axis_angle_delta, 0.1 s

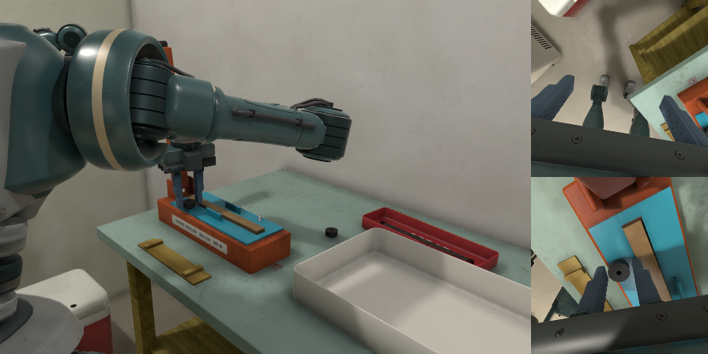R 354 -192 82, 0 0 -100, 61 -79 0, 32. L 473 87 192, 0 0 -100, 0 -100 0, 110. Base. Camera -517 -463 462, 93 11 -34, 12 -99 0

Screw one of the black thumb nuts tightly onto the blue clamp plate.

right position: 0.0 0.0 0.0; rotation: -0.03 0.00 1.00 18.0
base: 0.0 0.0 0.0
